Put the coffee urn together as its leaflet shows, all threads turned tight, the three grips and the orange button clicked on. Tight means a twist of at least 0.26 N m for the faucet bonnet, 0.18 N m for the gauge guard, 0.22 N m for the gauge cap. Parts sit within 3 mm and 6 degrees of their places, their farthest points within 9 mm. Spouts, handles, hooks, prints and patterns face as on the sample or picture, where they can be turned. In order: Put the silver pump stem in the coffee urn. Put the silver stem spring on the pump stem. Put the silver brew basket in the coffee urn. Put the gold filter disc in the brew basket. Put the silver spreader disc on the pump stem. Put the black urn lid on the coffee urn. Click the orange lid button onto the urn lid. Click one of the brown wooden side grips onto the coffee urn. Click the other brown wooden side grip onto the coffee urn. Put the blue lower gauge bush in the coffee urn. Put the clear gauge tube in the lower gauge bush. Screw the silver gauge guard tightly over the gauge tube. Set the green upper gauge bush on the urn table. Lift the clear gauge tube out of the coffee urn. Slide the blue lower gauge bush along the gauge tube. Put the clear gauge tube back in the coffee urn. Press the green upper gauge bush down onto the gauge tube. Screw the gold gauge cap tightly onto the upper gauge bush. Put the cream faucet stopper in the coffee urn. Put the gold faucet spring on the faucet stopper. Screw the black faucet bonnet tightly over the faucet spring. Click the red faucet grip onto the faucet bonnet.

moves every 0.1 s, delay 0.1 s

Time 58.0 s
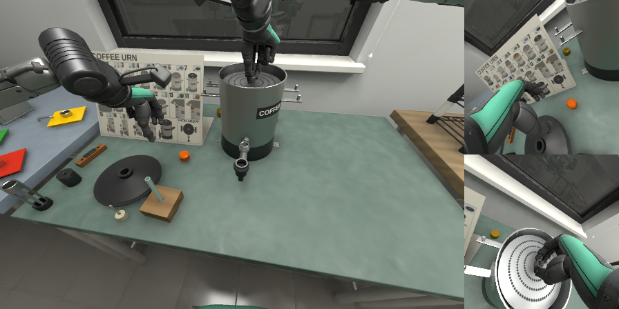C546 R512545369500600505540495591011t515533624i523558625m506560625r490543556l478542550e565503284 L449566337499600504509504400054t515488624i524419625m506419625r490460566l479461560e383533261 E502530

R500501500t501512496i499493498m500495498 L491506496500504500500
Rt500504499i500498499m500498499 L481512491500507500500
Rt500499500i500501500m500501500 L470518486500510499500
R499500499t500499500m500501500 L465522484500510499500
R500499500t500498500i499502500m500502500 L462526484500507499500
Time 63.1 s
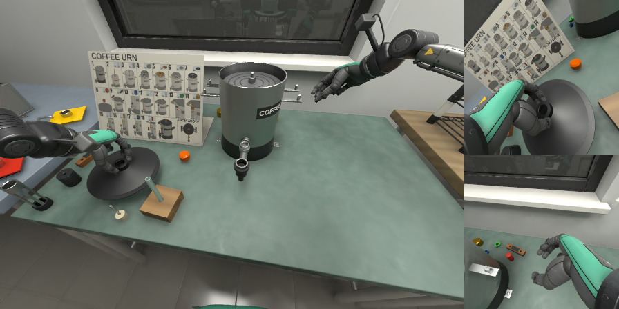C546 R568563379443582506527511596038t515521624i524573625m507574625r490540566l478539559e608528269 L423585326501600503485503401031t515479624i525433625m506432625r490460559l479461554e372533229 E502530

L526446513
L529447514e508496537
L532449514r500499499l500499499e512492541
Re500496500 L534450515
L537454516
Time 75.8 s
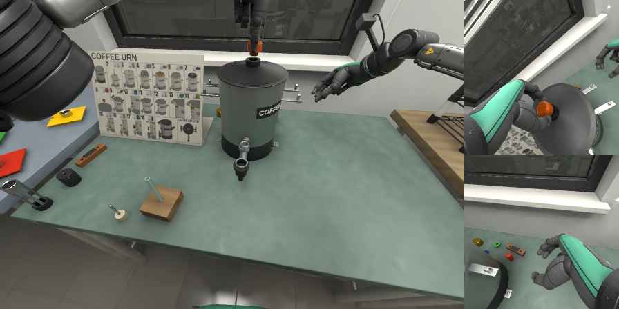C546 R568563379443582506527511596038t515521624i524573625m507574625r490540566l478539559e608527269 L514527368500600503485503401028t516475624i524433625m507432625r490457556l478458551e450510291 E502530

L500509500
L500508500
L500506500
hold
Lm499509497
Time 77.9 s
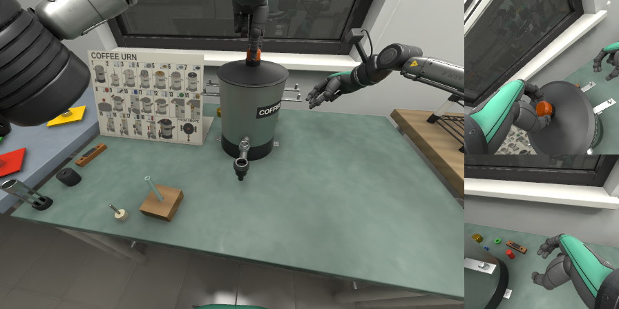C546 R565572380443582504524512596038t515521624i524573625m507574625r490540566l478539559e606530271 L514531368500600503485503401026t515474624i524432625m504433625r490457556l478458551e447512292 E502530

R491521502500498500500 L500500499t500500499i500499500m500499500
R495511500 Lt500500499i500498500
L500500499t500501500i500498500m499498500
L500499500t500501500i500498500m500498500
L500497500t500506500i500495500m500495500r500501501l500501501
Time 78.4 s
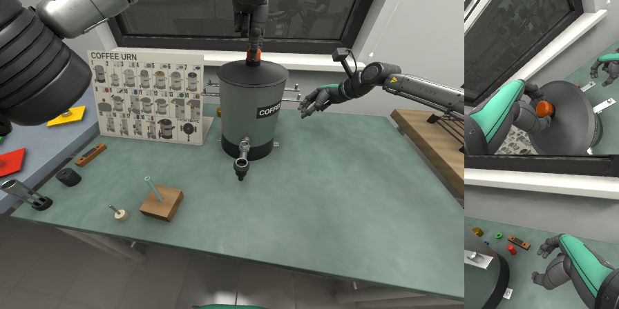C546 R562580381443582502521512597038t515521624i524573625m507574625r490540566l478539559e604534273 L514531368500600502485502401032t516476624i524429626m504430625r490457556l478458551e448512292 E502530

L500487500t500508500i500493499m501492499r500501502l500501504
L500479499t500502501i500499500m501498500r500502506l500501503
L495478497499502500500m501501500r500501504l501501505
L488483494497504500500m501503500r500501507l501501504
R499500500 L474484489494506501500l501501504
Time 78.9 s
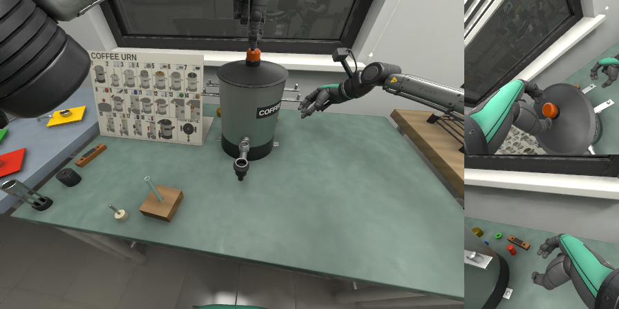C546 R562580381443582502521512597038t515521624i524573625m507574625r490540566l478539559e604534273 L513524367499600501483501401040t516481625i524426626m505426625r490459561l478460556e450509291 E502530

L464484485492508501500r500501503l500500502
L464490484492509501500r500500501l500500501
L471498486493508501500r500500501e474500499
L484502492496505501500
L494500497
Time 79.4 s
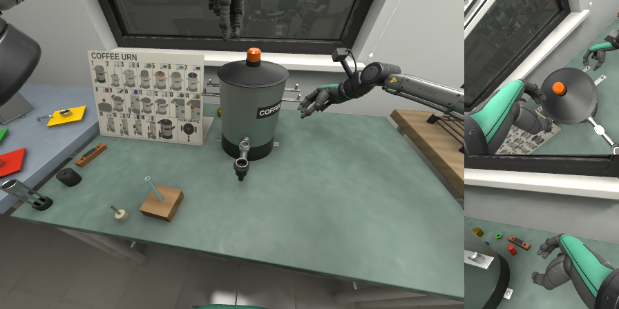C546 R562580381443582502521512597038t515521624i524573625m507574625r490540566l478539559e604534273 L498519360497599490471490405039t516480625i524426626m506427625r490460566l478461559e439508290 E502530

hold
hold
hold
B502502499
B506508496
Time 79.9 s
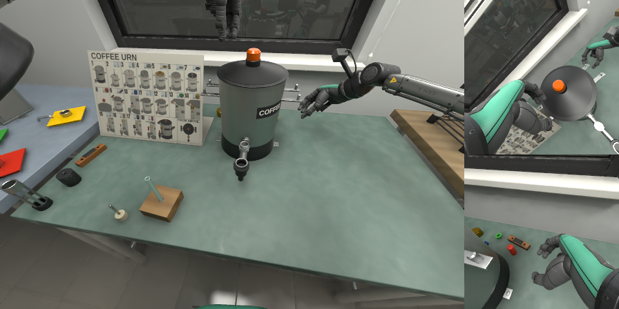C546 R562580381443582502521512597038t515521624i524573625m507574625r490540566l478539559e604534273 L497519360497599490470489405039t516480625i524426626m506427625r490460566l478461559e437508290 E502530

B513517492
R499501501500500500500 B520526488
B527533484
B531538482
R499500501 B534540480
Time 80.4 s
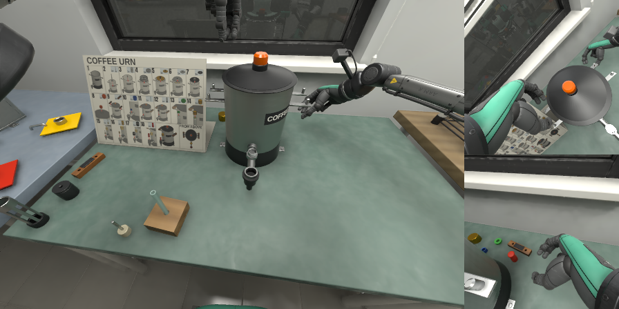C546 R562580381443582502521512597038t515521624i524573625m507574625r490540566l478539559e606534272 L497519360497599490471490405039t516480625i524426626m506427625r490460566l478461559e438508288 E502530

B534541480
B532540480
B529536482
B524530485
B519523489
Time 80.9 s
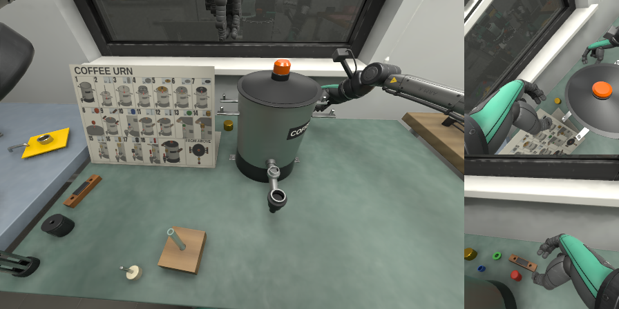C546 R562580381443582502521512597038t515521624i524573625m507574625r490540566l478539559e606534272 L497519360497599490471489405039t516480625i524426626m506427625r490460566l478461559e439508288 E502530

B511515493
hold
hold
hold
hold
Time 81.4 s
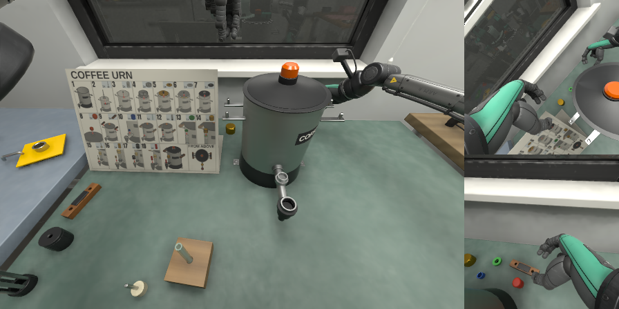C546 R562580381443582502521512597038t515521624i524573625m507574625r490540566l478539559e604534273 L497519360497599490470489405039t516480625i524426626m506427625r490460566l478461559e437508290 E502530

hold
hold
hold
hold
hold
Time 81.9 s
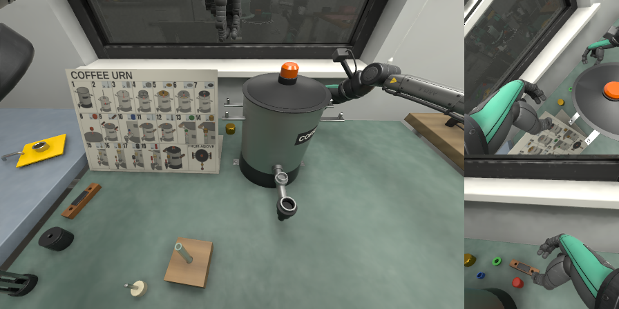C546 R562580381443582502521512597038t515521624i524573625m507574625r490540566l478539559e604534273 L497519360497599490471489405039t516480625i524426626m506427625r490460566l478461559e437508290 E502530

hold
R495508500 L489508494499504500500
R490516500 L477516487498508501500
R485525499500499500500 L465525481497513501500
R484527499 L460529478496517501500
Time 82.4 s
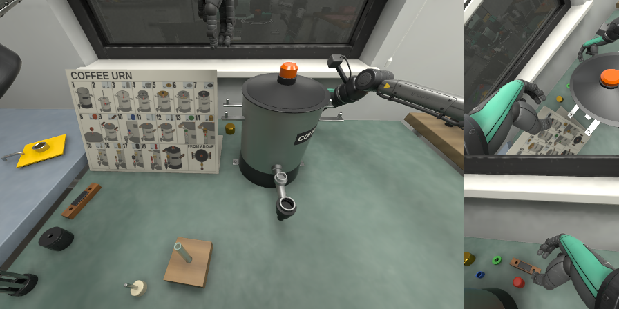C546 R559584381443582502521512597038t515521624i524573625m507574625r490540566l478539559e604535273 L492523357495599489464488408039t516480625i524426626m506427625r490460566l478461559e431511290 E502530

R488526499 L457531476495519502500
R493520499 L457531476495520502500
R498511499 L458531476496520502500e458521482
L458532475496519503500
R500499500 L457531475496519503500
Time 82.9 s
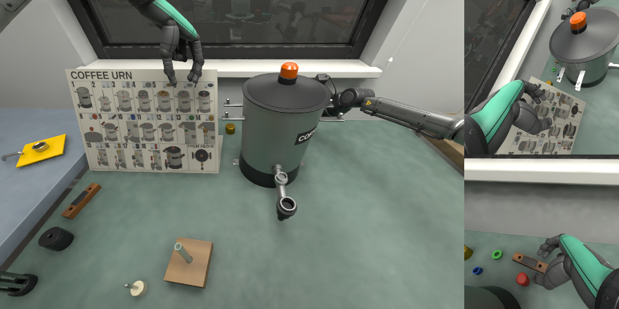C546 R555594380443582502520512597038t515521624i524573625m507574625r490540566l478539559e602539275 L470539345487598486437481425039t516480625i524426626m506427625r490460566l478461559e408523284 E502530

L459530476496518503500
L466525481497515502500
L475519485498510502500
L486510492499505501500
hold
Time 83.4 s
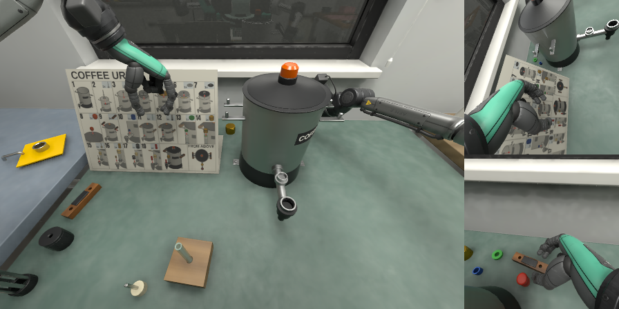C546 R555594380443582502520512597038t515521624i524573625m507574625r490540566l478539559e602540275 L453552335479597486422475443039t516480625i524426626m506427625r490460566l478461559e393531273 E502530

hold
hold
R501508500 L500500499
R501516501501499500500t501505500i500497500m500498500r500500499
R501519501t500502500i500498500r499500500
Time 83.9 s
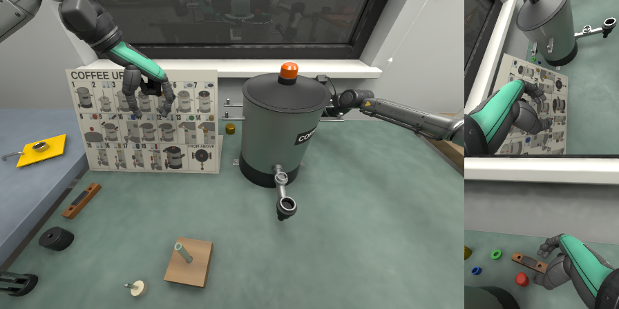C546 R556596381443582502520512597038t515521624i524573625m507574625r490540566l478539559e602540275 L453552335479597485421474444039t516480625i524426626m506427625r490460566l478461559e392532273 E502530

R500514500t500504500i500495500m500496500r499500500
R501507499t500504500i500495500m500496500r500500501 L500499500
Ri500495500m500496500
Rt500504500i500495500m500496500
R500501500t500503500i500495500m500496500
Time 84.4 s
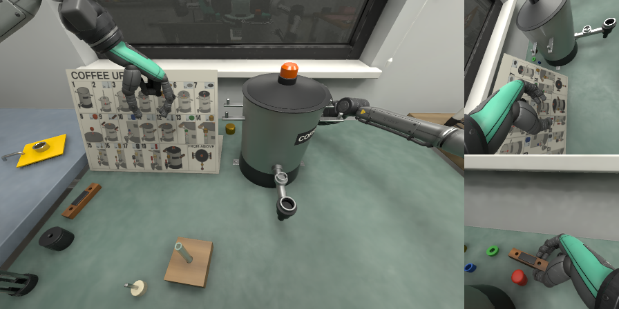C546 R556601381443582502519511598025t515527624i524566625m507568625r490540566l478539559e601543275 L453552335479597485421474444039t516480625i524426626m506427625r490460566l478461559e392532273 E502530

Rt500504500i500497500m500496500
Rt500499500i500500499m499496501
Rm499496501
Rt500505499i500496499m499500500r500500499
Rt501512497i499494499m500499498r500500497l501500498
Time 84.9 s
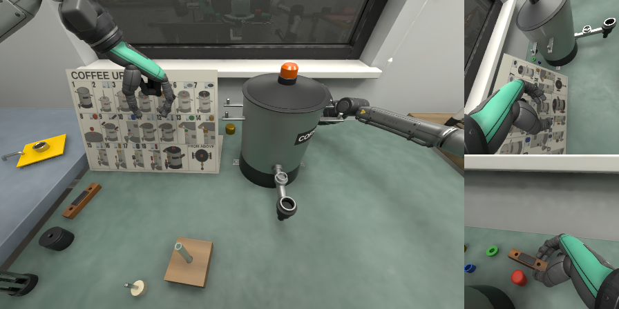C546 R556600381443582502519511598023t515526625i524564625m506563626r490540567l478539559e601543275 L453552335479597485421474444039t516480625i524426626m506427625r490460566l478461559e392532273 E502530

Rt501516496i499493499m500497498
Rt501514496m500496498r500500497l501500497
R500494500i499492498r500500497
R500481500r500500497l501500498
R501467501t500510498i499493498m500496499r500500497l500500498
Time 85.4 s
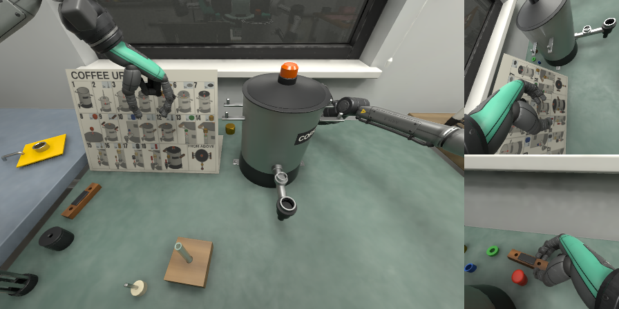C546 R556599381443582502519511597019t515530624i524563625m506564625r490540562l479539556e601543275 L453552335479597485421474444039t516480625i524426626m506427625r490460566l478461559e392532272 E502530

R502457501t500507499i499497499m500496499r500500497l500500498
R503451501500501500500t500505499l500500498
R506447501500502499500t499502499r500501498l500501498e504475498
R509445500500504499500t499501500i500501501m500496499e505474496
R512444497500506500500r500502499l500501499e507475493
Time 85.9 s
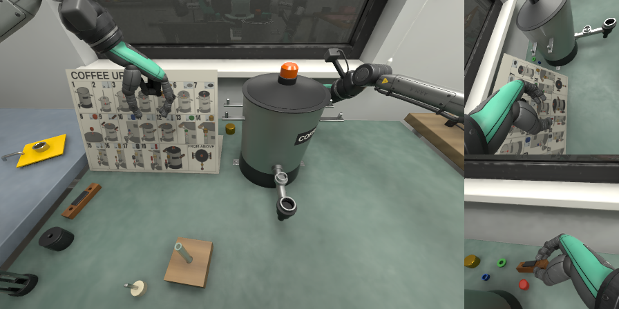C546 R558577381444582503522511597016t515531624i523558624m506565625r490540558l479540553e603534274 L453552335479597485421474444039t516480625i524426626m506427625r490460566l478461559e392532272 E502530

R514446491500509500500t500504499l500501500e511477489
R517448485500512500500t500506499i500499500m500496499e515476483
R517453478500515500500i500498500r499501501
R516458473500517500500t500507498i500498499m500494498r499501500
R514465469500518499500t500508498i500498499r500501499l500500499
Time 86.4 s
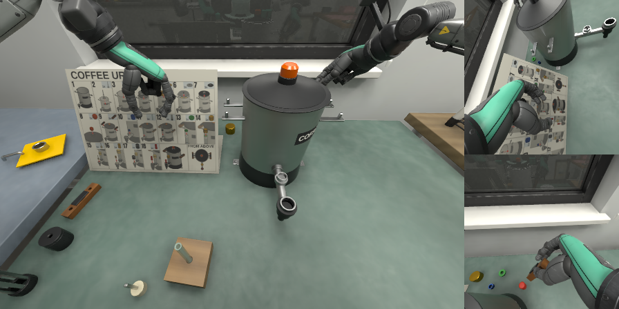C546 R566551375445582515541510591016t515531624i523558625m507565626r490542558l478541553e610522266 L453552335479597485421474444039t516480625i524426626m506427625r490460566l478461559e392532272 E502530

R511472468499519499500t500509498i500498499m499493497r500501498
R507478468499519500500t500509498m499492497
R504482468499519500500t500510497i500498499m499491496
R502486468500519499500l500501499
R500489468500519499500t500511497i500498500m500490497r500500499
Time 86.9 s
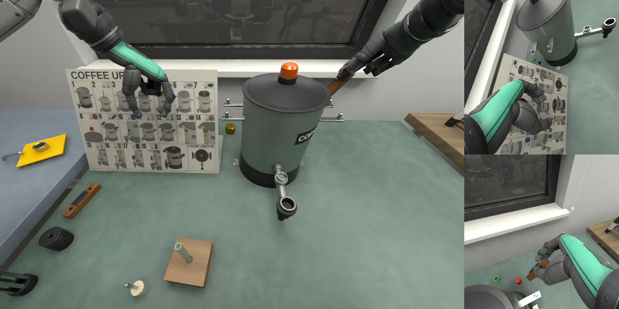C546 R570539359454583532568510572013t516532624i523555623m506564625r490543557l478541551e617517254 L453552335479597485421474444039t516480625i524426626m506427625r490460566l478461559e392532272 E502530

R498493468499519499500
R496495469499519500500
R493498471499519500500
R491501473499519500500e496490502
R489504474499518499500t498509497m500490495
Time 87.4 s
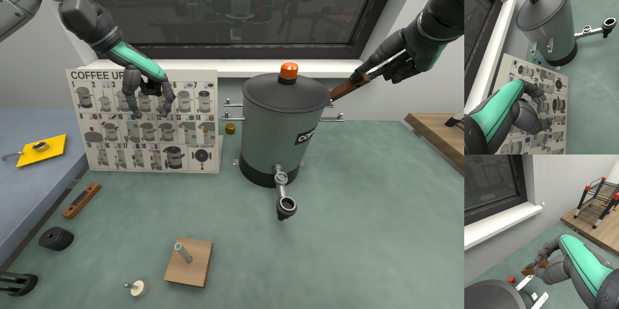C546 R570536345467582546589510545012t516533624i523553624m506565626r490543556l478542551e619515250 L453552335479597485421474444039t516480625i524426626m506427625r490460566l478461559e392532272 E502530

R487507476499518499500
R485510480499519499500
R484514484499519500500
R486515489499517500500
R490513494499513500500t498508498i500501500m499491497
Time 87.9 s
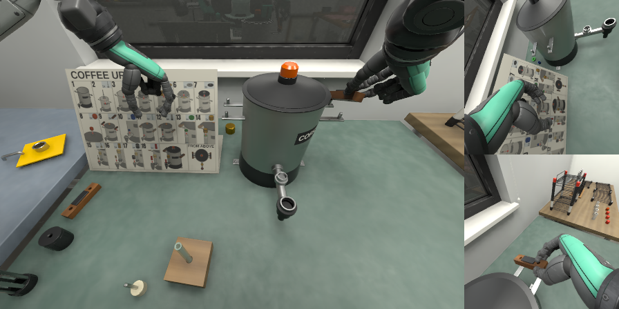C546 R564540335484583554599509514012t516532624i523553624m507564625r490543556l478542551e615510255 L453552335479597485421474444039t516480625i524426626m506427625r490460566l478461559e392532272 E502530

R494509497499509499500t498505499i500503501m499493498
Rt498503499m499494498r500500501l501499501
Rt499504499m500494498r500500502l501499502
Rt499505498r500499502
Rt500507498m500493497
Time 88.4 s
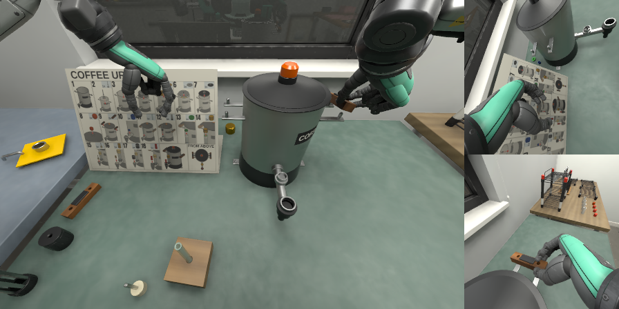C546 R562544333491583555600509504014t515531624i523555624m506564626r490543557l478541552e611509260 L453552335479597485421474444039t516480625i524426626m506427625r490460566l478461559e392532273 E502530

Rt500509498i500499500r500500499
R500501500502498498500t500508498l500500499
R500502499503496495500m500492497r500501498l500501499
R499503498505495492500
R498504497506496491500
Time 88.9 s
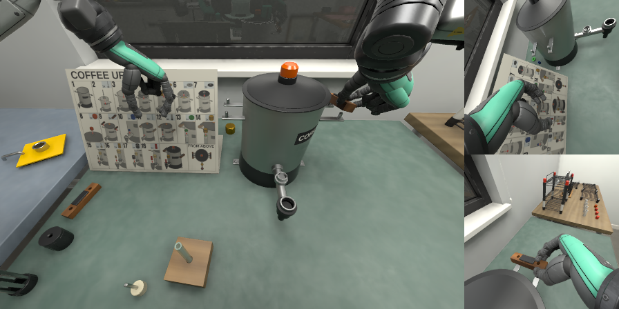C546 R562544333493582557600504507014t515531624i523555624m507564625r490543556l478542551e611510260 L453552335479597485421474444039t516480625i524426626m506427625r490460566l478461559e392532273 E502530

R497504497506497491500
R497503498505499493500
R499502498504500495500
R500501499502500498500
Rt499505499i500502500m499494498
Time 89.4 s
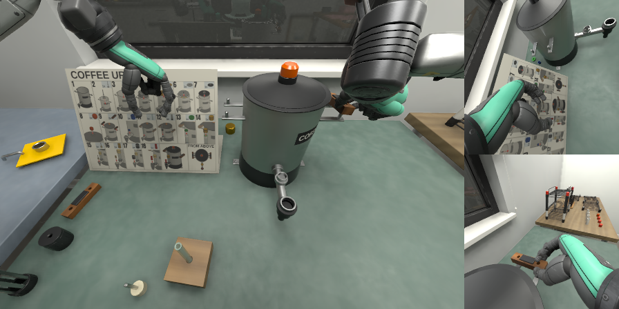C546 R562545333501577564599491510014t515531624i523555624m507564625r490543556l478542551e610510261 L453552335479597485421474444039t516480625i524426626m506427625r490460566l478461559e392532272 E502530

Rr500500501l501499501
Rr500499502
R500501499501500500500
R500503498502500499500
R499505498504500499500
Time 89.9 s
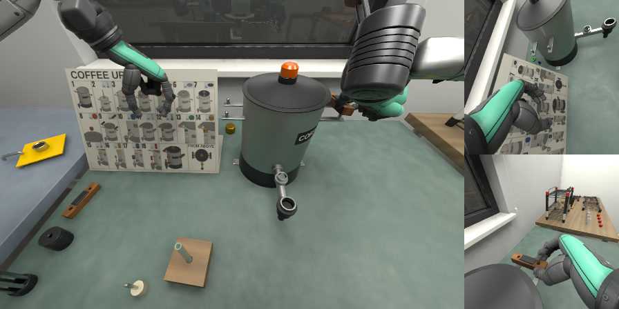C546 R562546333500576565599491510015t515530625i523557624m506564625r490542558l479541552e611510261 L453552335479597485421474444039t516480625i524426626m506427625r490460566l478461559e392532272 E502530

R499505498504500499500
R499506498504499499500
R500506499503500498500
R500505499502500499500
hold
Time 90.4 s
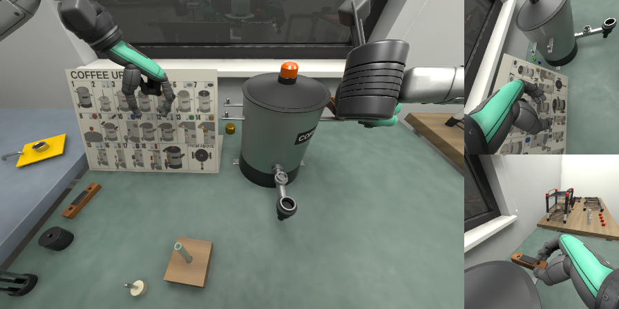C546 R561549332502572569599488510015t515530625i523557624m506564626r490542558l479541552e611511261 L453552335479597485421474444039t516480625i524426626m506427625r490460566l478461559e392532273 E502530

Rt500507498l500500501
Rt501508498i500499500
Rt501509498m500493497r499501499l500500499
Rt500507499m500494498
Rt500502500m500498500r500500499l500500499
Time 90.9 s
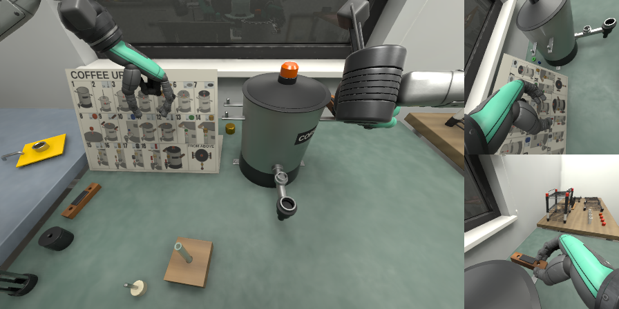C546 R561549332502572569599488510015t515531624i523557624m507564626r490543558l478541552e611511261 L453552335479597485421474444039t516480625i524426626m506427625r490460566l478461559e392532273 E502530

R501500500t500499500i500501500m500501500r501499501l500500501
Rt500498500i500502500m500501500
Ri500503500m500502499
Rt500498500i500504500m500503500
Rt500495500i500508501m500506500r500500501l501500501
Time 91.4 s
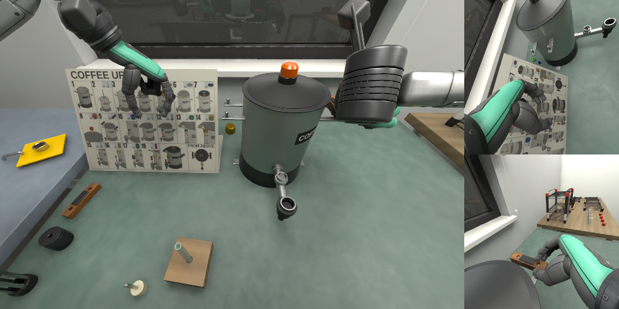C546 R562549332502572569599488510019t515528625i523558624m507566625r491542558l478541553e611512261 L453552335479597485421474444039t516480625i524426626m506427625r490460566l478461559e392532272 E502530

Ri500509501m500503500r500499504l500500502
Rt500498500i501507501r499499505
Rt500500499r499499505l501498503
Rr500499503l501498503
Ri500501500r500500502l501499503
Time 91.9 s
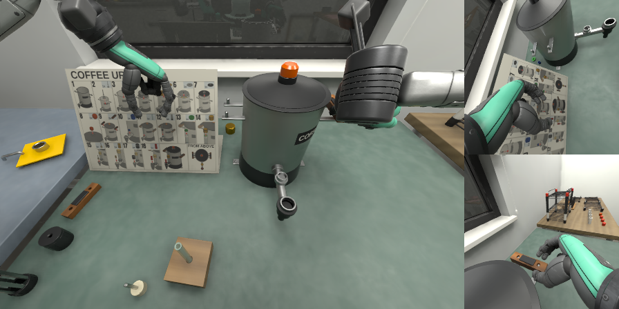C546 R562549332502572569599488510030t515524624i524568626m507570626r490540565l479539557e611512261 L453552335479597485421474444039t516480625i524426626m506427625r490460566l478461559e392532272 E502530

Rl500500502
Rr500500501l500500502
hold
R501499500499501500500
R502499501497502501500
R501499503494503504500
R501500504491503506500
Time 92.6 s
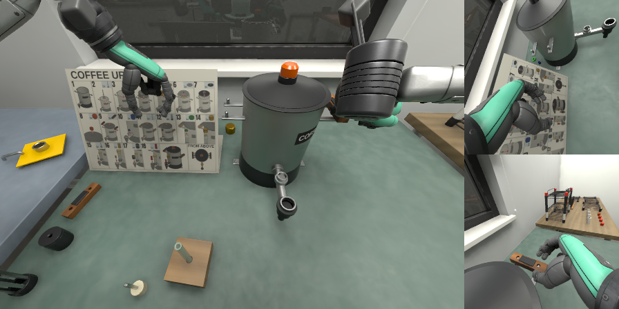C546 R562549332502574567599489508030t515524624i524569626m507570626r490540566l479539559e611511261 L453552335479597485421474444039t516480625i524426626m506427625r490460566l478461559e392532273 E502530

R501500506488503507500
R502501507487502509500
R501501507486501511500e500497499
R502501507486501512500
R502500507486500513500
